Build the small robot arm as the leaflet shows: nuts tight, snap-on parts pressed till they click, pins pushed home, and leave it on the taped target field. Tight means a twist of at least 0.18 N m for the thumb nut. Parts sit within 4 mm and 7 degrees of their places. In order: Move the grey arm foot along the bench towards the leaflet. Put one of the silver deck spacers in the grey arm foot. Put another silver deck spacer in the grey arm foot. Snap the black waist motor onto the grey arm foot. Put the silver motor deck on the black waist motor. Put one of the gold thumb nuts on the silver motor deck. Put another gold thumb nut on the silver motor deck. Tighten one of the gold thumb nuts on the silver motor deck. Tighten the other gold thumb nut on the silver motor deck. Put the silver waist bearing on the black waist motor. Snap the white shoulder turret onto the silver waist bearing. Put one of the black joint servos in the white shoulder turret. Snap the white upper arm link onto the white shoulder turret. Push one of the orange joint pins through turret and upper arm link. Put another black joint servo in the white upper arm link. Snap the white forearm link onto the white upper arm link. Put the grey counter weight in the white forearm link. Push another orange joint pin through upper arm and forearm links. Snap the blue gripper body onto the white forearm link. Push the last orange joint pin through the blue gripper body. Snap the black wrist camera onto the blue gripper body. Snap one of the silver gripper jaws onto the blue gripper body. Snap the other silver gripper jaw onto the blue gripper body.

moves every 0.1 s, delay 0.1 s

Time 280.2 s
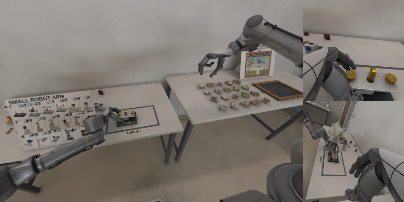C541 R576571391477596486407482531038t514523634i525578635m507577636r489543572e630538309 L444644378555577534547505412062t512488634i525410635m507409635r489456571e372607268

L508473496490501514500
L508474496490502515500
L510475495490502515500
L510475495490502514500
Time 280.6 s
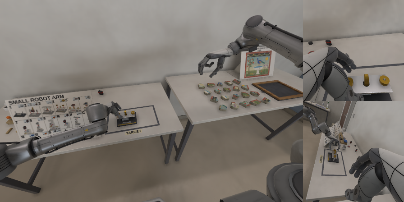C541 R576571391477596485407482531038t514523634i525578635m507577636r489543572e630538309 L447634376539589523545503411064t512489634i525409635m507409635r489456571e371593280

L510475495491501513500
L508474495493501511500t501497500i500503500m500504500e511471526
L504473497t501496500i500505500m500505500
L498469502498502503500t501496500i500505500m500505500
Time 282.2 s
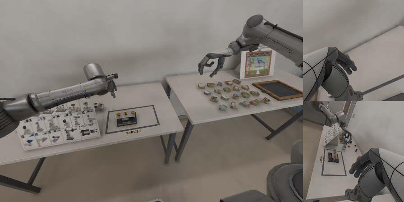C541 R576571391477596485407482531038t514523634i525578635m507577636r489543572e630537309 L437608396515599505527501404053t513484634i525415635m507415635r489456572e378562300

L499500499
R499499498 L498500499
R498499497 L498500498
hold
hold
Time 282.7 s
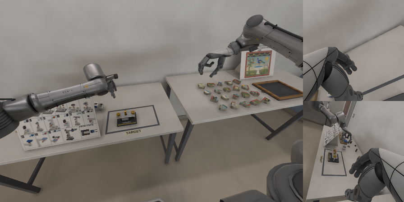C541 R576571391477596485407482531038t514523634i525578635m507577636r489543572e630537308 L437608396515599505527501404053t513484634i525415635m507415635r489456572e378563299

hold
hold
L500499499e501484503
Le501468505
Le501459504
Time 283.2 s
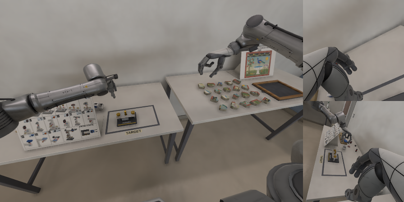C541 R576571390477596485407482531038t514523634i525578635m507577636r489543572e630537308 L437609396515599505527501404053t513484634i525415635m507415635r489456572e378561300

Re497502505 Le504460504
R499498499 Le505461503
Le510461505
Le512463505
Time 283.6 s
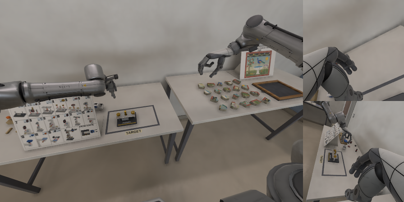C541 R576571390477596485407482531038t514523634i525578635m507577636r489543572e630537308 L437609396515599505527501404053t513484634i525415635m507415635r489456572e378544301

Le514466505
hold
hold
hold
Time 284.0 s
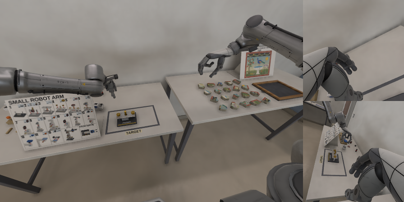C541 R576571391477596485407482531038t514523634i525578635m507577636r489543572e630537308 L437609396515599505527501404053t513484634i525415635m507415635r489456572e382531302

hold
hold
hold
B502504498
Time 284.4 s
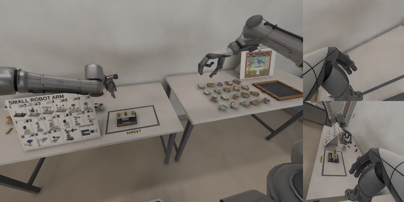C541 R576571391477596485407482531038t514523634i525578635m507577636r489543572e630537308 L437609396515599505527501404053t513484634i525415635m507415635r489456572e382531302

B505512495
B508521491
B512529488
B515536485
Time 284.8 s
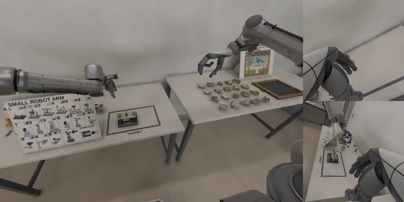C541 R575571391477596485407482531038t514523634i525578635m507577636r489543572e630537309 L436609396514599505527501404053t513484634i525415635m507415635r489456572e382531301

B518543481
B521549478
B524555476
B526560475
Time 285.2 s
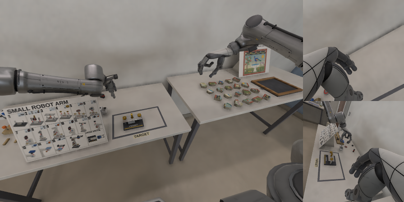C541 R576571391477596486407482531038t514523634i525578635m507577636r489543572e631537309 L437609396515599505527501404053t513484634i525415635m507415635r489456572e384531300

B527564473
B529566471
B529568470
L500499499 B530568470
